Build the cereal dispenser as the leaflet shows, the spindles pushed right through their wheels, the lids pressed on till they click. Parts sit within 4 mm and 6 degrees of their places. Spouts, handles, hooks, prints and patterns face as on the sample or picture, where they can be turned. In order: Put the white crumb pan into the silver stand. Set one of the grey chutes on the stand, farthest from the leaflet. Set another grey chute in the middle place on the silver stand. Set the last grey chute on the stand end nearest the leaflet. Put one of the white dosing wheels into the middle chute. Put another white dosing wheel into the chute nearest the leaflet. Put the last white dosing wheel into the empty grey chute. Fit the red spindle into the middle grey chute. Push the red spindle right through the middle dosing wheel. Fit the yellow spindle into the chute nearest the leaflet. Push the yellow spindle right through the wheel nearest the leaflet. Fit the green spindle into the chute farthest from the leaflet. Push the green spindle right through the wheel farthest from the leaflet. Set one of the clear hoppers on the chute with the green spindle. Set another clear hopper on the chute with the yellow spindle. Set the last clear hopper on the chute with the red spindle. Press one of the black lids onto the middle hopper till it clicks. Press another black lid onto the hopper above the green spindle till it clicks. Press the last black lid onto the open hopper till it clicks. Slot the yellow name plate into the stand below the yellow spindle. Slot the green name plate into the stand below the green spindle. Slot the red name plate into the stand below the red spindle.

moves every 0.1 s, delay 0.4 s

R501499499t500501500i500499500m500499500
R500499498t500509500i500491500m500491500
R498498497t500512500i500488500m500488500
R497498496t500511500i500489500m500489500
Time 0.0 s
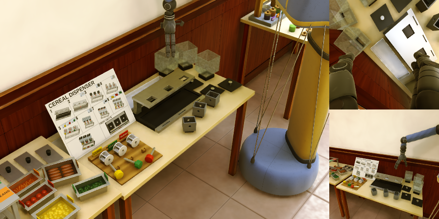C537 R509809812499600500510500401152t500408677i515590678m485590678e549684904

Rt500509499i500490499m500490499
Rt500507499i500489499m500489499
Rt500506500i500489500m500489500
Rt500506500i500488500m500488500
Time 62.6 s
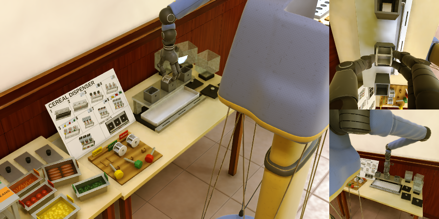C537 R508828761500600501575500434038t500469676i515529678m485529678e596694800

hold
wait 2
Rt500509498i500492498m500493498
Rt500501500i500499500m500499500
Rt500499500i500501500m500501500
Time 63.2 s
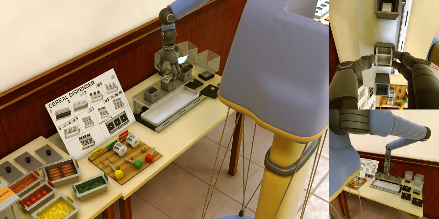C537 R508828761500600501575500434038t500469676i515529678m485529678e596694800

Rt500498500i500503500m500503500
Rt500497500i500504500m500504500
Rt500494500i500508500m500506500
Rt500495500i500506500
Rt500497500
hold
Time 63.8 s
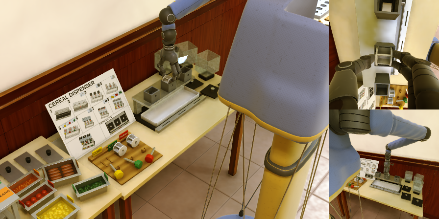C537 R508828761500600501575500434041t500467677i515530679m485530678e596694800

Rm500501500
hold
hold
hold
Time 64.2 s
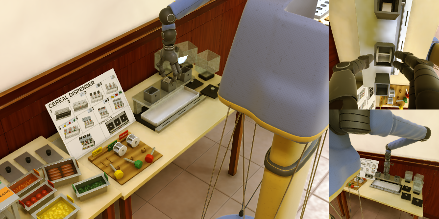C537 R508828761500600501575500434054t500461677i515538679m485537678e596694800

hold
R501499499
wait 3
R499488496t500494500i500506500m500506500
R496478491
R489476479500501500500
R483482465
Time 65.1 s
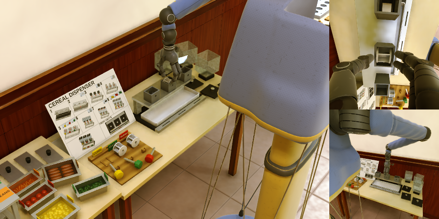C537 R508828761500600501575500434054t500461677i515538679m485537678e596694800

R476490456
R473497452e457505483
R473502450e456506481
R474505450500501500500
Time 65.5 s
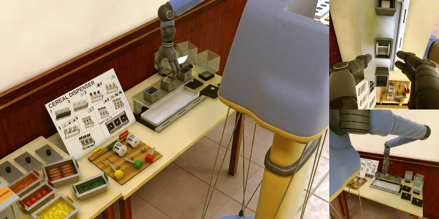C537 R505821755500600501575501434064t500456677i515543679m485542678e594691800

R475507451
R475509451500501500500
R474510451
R474511451
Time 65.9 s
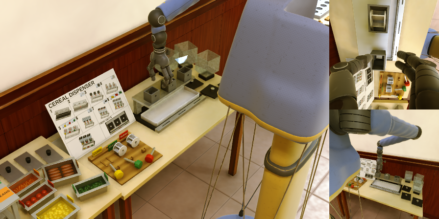C537 R494820735500600501575500433065t500456677i515543679m485543678e577692793

R474512451e462514470
R474514452500501501500e463515468
R475517452e465518466
R476520453e468521465
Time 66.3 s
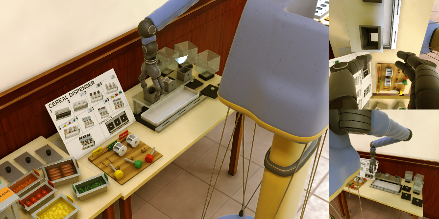C537 R484825715501600501574500432065t500456677i515543679m485543678e560699782

R477523455e471523464
R478527458500501501500e473524463
R481534464
R484538470
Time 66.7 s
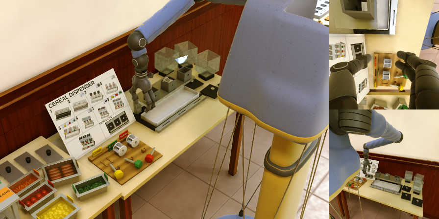C537 R473832695501600501573500432065t500456677i515543679m485543678e544705768

R490538479
R496531489
R499518497
hold
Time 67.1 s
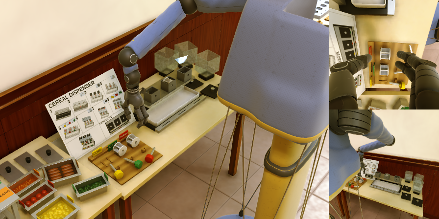C537 R464845679501600501573500431065t500456677i515543679m485543678e532715753

R500499500
hold
R500500498t500504500i500495500m500496500
R500507498t500505500m500495500
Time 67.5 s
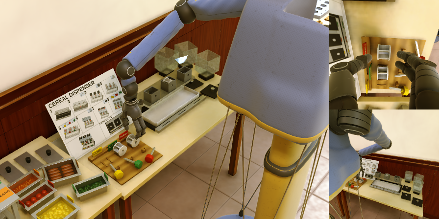C537 R462856675500600501573500431065t500456677i515543679m485543678e530724745

R500515498t500505500i500494500m500495500
R500519499t500505500i500494500m500495500
R501517499t500506500i500494500m500495500
R501512499t500506500i500494500m500495500
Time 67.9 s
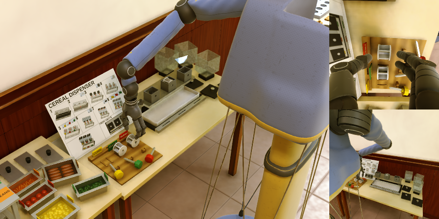C537 R462856675500600500573500431064t500456677i515543679m485542678e530724745

R501506499t500506500i500494500m500495500
R500502499t500506500i500494500m500495500
Rt500506500i500494500m500495500
Rt500501500i500499499m500495500
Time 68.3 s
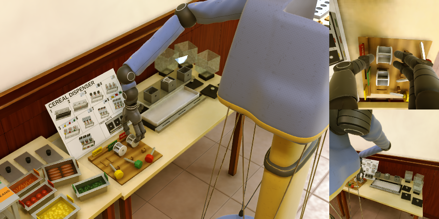C537 R462864675500600500573500431049t500463677i515535679m485535678e530728743

Rt500504498i500496498m500498499
Rt500510497i500492497m500494498
Rt500516495i500488497m500490497
Rt500516495i500487497m500489497
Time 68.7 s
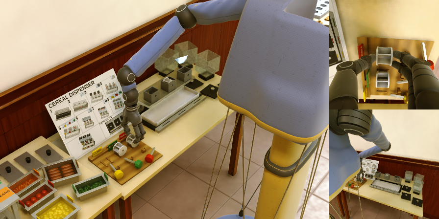C537 R462865675500600500573500431041t500468677i515531679m485531678e531729742

hold
R500497499
R500490499
R501480501
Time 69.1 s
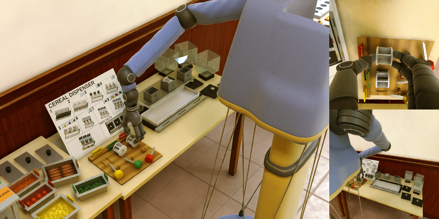C537 R462865675500600500573500431039t500469677i515530678m485530678e531729742

R504468508e502479516
R506459515e505472523
R509455523
R511457528
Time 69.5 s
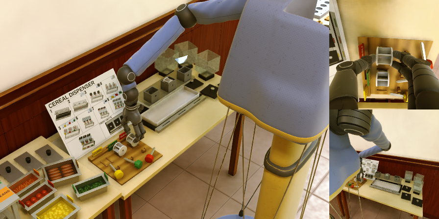C537 R462864675500600500573500431038t500470676i515530678m485530678e531729743

R513460533
R514462534500499499500
R515464536
R515466536
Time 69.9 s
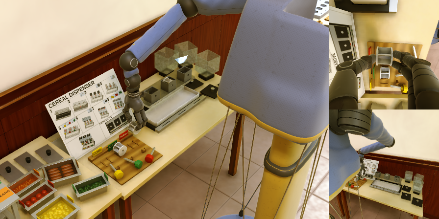C537 R464848681499600501573501431038t500470676i515530678m485530678e533718752

R515467539500499499500
R516467539e525473527
R516469540e521463524
R516471539e519457521
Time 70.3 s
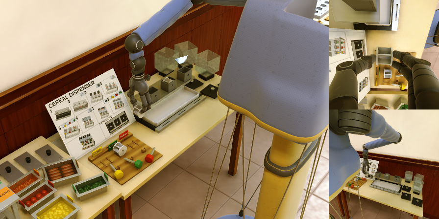C537 R471831698499600501573501432038t500470676i515530678m485530678e542707766

R516473541500500499500
R517477541500499499500
R515489535
R512500527
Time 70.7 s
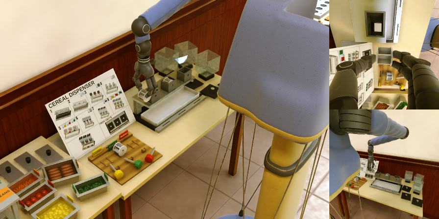C537 R477820713500600500574500433038t500470676i515530678m485530678e552695778

R506511515
R502516506
R500512499
R500505498
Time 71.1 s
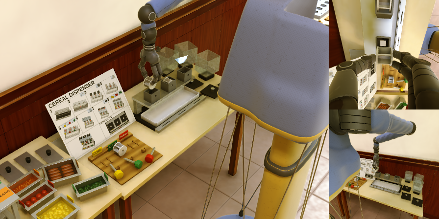C537 R483811730500600500574500433038t500470676i515530678m485530678e564684787

R501500498
R501500499
hold
hold
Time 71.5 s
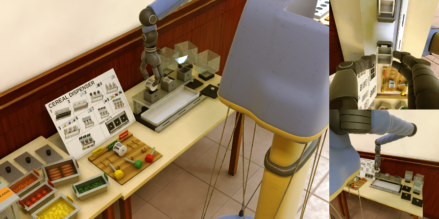C537 R485817734501600500574500433038t500470676i515530678m485530678e566687788

hold
hold
R500500498501500499500
R501502497501500498500
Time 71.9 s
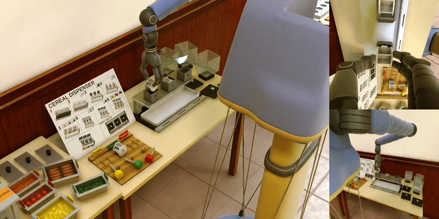C537 R485817734501600500574500433038t500470676i515530678m485530678e566688788

R501503497
R500504498e498500499
R500504499e500501500
R500504499
R501504499
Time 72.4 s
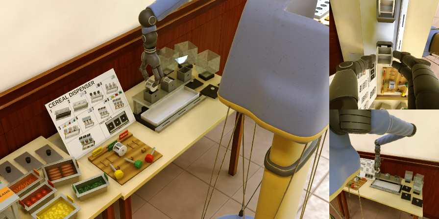C537 R485818734502600501574500433038t500470676i515530678m485530678e565688787

R500504498
R500504498
R500504498
R501504499
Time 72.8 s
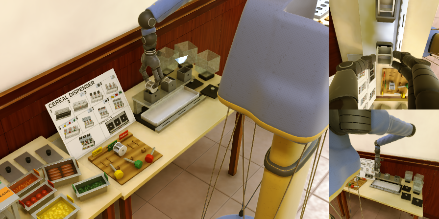C537 R485820734503600501574499433038t500470676i515530678m485530678e564688787

R500504499
R500504498
R500504498
R501504498
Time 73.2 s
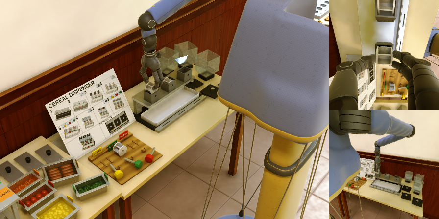C537 R485822734503600501574499433038t500470676i515530678m485530678e564690786

R501504498
R500504498
R500504499
R500504499
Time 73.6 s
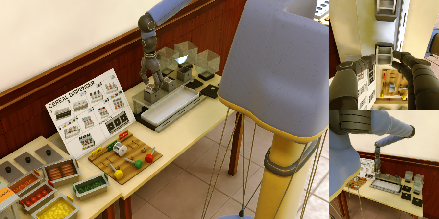C537 R485825734503600501574499433038t500470676i515530678m485530678e564691786

R500503499
R500501499
R500498499
hold
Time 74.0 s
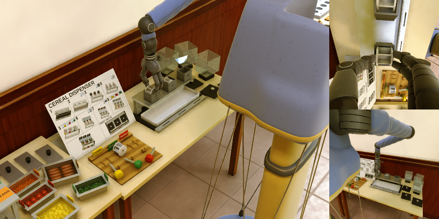C537 R485827734503600501574499433038t500470676i515530678m485530678e563693786

hold
hold
hold
hold
Rt500510497i500491498m500492498
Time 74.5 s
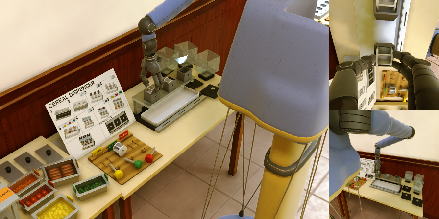C537 R485828734503600501574499433038t500470676i515530678m485530678e564694786

Rt500503499i500497499m500498499
Rt500499500i500501500m500501500
Rt500498500i500502500m500502500
Rt500497500i500503500m500503500
Rt500496500i500505500m500505500
Rt500494500i500505500m500505500
Rt500496500
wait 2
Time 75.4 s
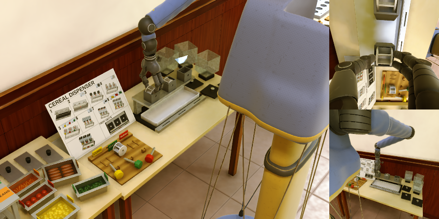C537 R485828734503600501574499433044t500466676i515533678m485533678e563694786

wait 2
R500489497t500496500i500504500m500504500
R498481493
R491481482m500503500
R486490470500500501500
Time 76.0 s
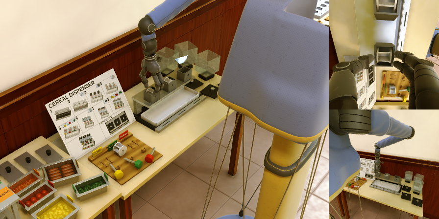C537 R485828734503600501574499433053t500462676i515537678m485537678e563694786

R480500461
R478507456
R476513454501500501500e465514472
R477516455e467515471
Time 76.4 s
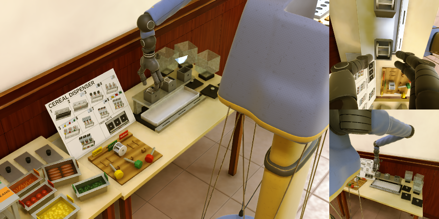C537 R483822729502600501574499433060t500458676i515540678m485540678e562691785

R478518455e469518470
R478518455500500502500e471520469
R478519456e473521468
R478519456501500502500e473520466
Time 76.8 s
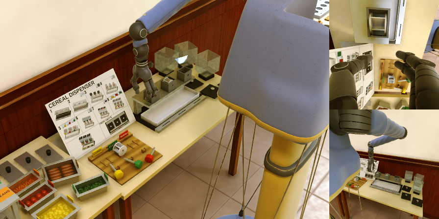C537 R473826712501600502574501433060t500458676i515541678m485540678e549695775

R478519455e473520463
R478520455501500502500e474519462
R477520457
R478520457500500502500
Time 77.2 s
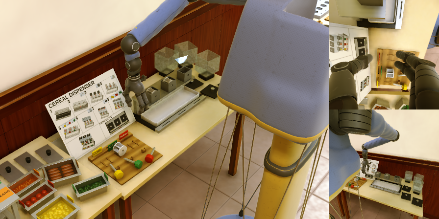C537 R465833696500600502574501433060t500458676i515541678m485540678e536703762

R479521456
R480521460501500502500
R484521467
R489519478
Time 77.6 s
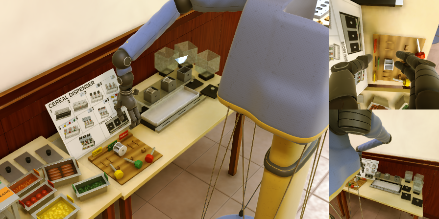C537 R454843675498600503574503433060t500458676i515541678m485540678e525710745

R495511490
hold
R501499500
hold
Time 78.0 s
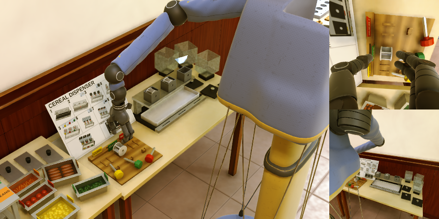C537 R447853660497600503574504433060t500458676i515541678m485540678e517719729

hold
hold
R501499500
hold
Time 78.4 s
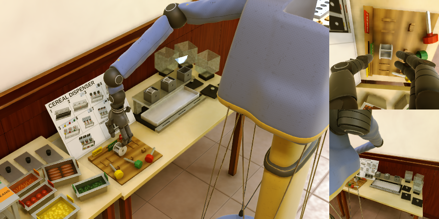C537 R446855659496600503574505433060t500458676i515541678m485540678e517721725

hold
hold
R501508498t500505500i500495500m500495500
R502517497
R502521497i500495500
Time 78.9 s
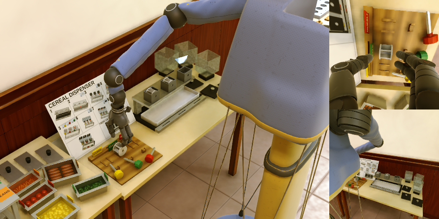C537 R446855659496600503574505433060t500458676i515541678m485540678e517721726

R501518498501501501500t500505500i500494500m500495500
R501513499t500505500i500494500m500495500
R501506499t500505500i500494500
Rt500505500i500494500m500495500
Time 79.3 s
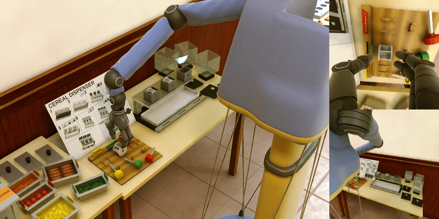C537 R446858658497600503574505433054t500461676i515538678m485537678e517723724

Rt500501500i500499500m500496500
R500499499t500499500m500496500
Rt500504499i500496499m500499500
Rt500510498i500492498m500495499
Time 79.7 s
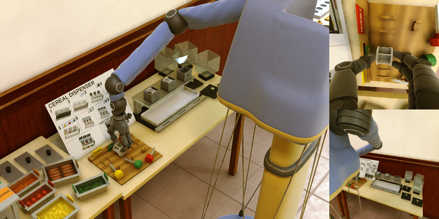C537 R446864658496600504573506432043t500466676i515531678m485532678e518727722

Rt500516496i500488497m500491498
Rt500516495i500488496m500490497
R501499499i500487497m500489497
R501498499
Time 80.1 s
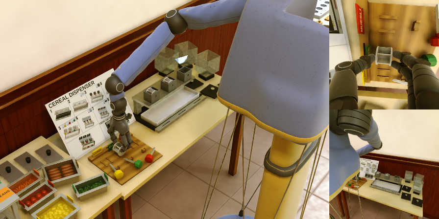C537 R446865658496600504573506432041t500467677i515530678m485530678e518727722

R501490500i500486497e498493502
R501478501i500486496e497485507
R503463504
R507454508
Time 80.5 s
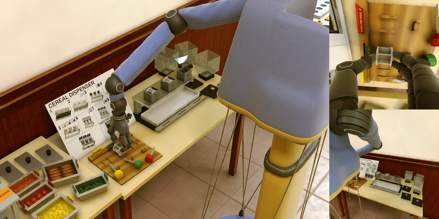C537 R446865658496600504573506432038t500469676i515530678m485530678e518727722

R511450516
R516452522500499499500
R521456529
R523460533e518472539
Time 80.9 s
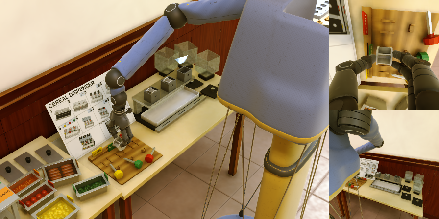C537 R447854659495600504573506432038t500469676i515530678m485530678e517721726

R525466536e521474539
R527470538e525477540
R529475540500500498500e528482539
R529477542e530482538
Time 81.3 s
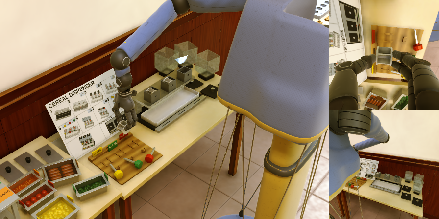C537 R453837668495600504574507433038t500469676i515530678m485530678e521709740

R529480543
R530482543
R530485543
R530487543
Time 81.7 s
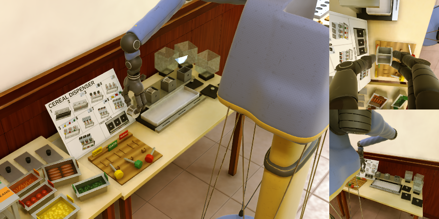C537 R465823686496600504574506433038t500469676i515530678m485530678e531699758

R530488543e540485532
R531490544
R531491544500499499500
R531492544
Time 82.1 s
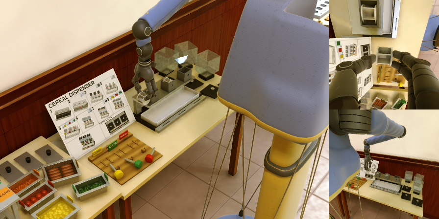C537 R477816705496600504574506433038t500469676i515530678m485530678e547692774

R531492545
R532493545e546491522
R531494544501500499500e545490520
R531495544e546492518
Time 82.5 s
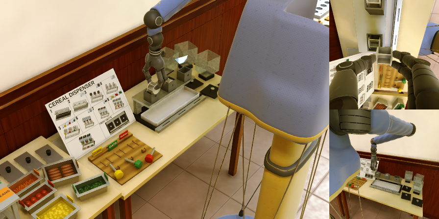C537 R489813722496600504575505434038t500469676i515530678m485530678e564687787

R530495543e546493516
R531496545e549494515
R531497544e549496513
R531497545e548495511
